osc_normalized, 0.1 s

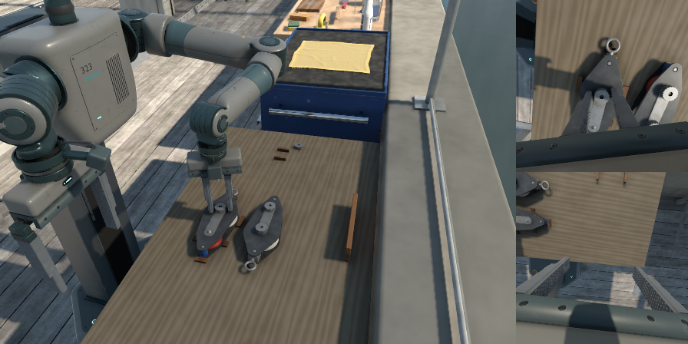R 410 -470 262, 0 0 -100, 0 -100 0, 128. L 465 -97 50, 0 0 -100, 91 41 0, 38. Base. Camera 834 -784 739, -28 75 -60, 95 32 -4

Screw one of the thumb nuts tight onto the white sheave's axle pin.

[0.000, 0.000, 0.000, 0.000, 0.000, 0.000, -1.00, 0.000, 0.000, 0.000, 0.002, -0.004, 0.331, 0.40, 0.000, 0.000, 0.000]
